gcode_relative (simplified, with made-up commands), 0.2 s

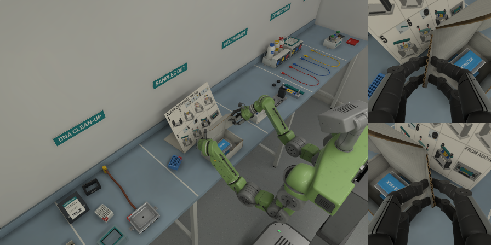R 674 -129 163, 59 44 -68, 64 -76 6, 0, tips 18 -7 146, 18 7 147, -18 9 146, -18 -4 145. L 671 138 164, 60 -43 -68, -63 -78 -6, 0, tips 18 7 147, 18 -7 146, -18 -11 146, -18 3 144. Base. Camera -82 919 1429, 54 -46 -71, -68 -73 -5

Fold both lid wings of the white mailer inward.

T1 G91 G1 X-5.2 Y5.7 Z-1.0 A1.8 B0.4 C-7.8 S0.0
T2 G91 G1 X-4.7 Y-5.5 Z-1.0 A-1.8 B0.0 C7.8 S0.0
T2 M100 (middle) 0.0 -1.0 0.8
